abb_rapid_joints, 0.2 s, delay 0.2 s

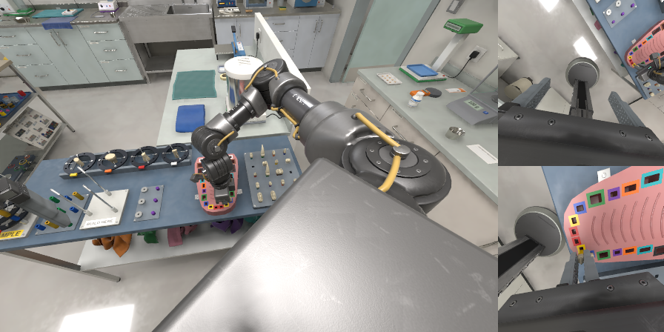R joints 82 35 -113 117 -67 -19 -63, 407 -240 78, 0 0 -100, 79 -62 0, 12. L joints 138 20 -100 126 -67 40 -160, 371 113 463, 0 0 -100, 0 -100 0, 110. Torso joints 912. Base. Head -47 52. Camera 102 -55 717, 43 -45 -78, -73 -69 0
T_ROB_R: MoveAbsJ [81.5,35.5,-113.1,117.0,-67.4,-18.5,-62.6], vmax, fine, tool0;
T_ROB_R: g_MoveTo 11.8;
T_ROB_L: MoveAbsJ [137.8,19.6,-100.2,125.6,-66.6,39.8,-159.6], vmax, fine, tool0;
T_ROB_L: g_MoveTo 110.0;
Set_torso [912.1];
Set_base [0.0,0.0,0.0];
Set_head [-46.6,51.6];

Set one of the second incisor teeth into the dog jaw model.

T_ROB_R: MoveAbsJ [79.2,35.1,-113.5,114.5,-65.8,-19.9,-64.9], vmax, fine, tool0;
T_ROB_R: g_MoveTo 0.0;
Set_base [0.1,0.0,0.0];
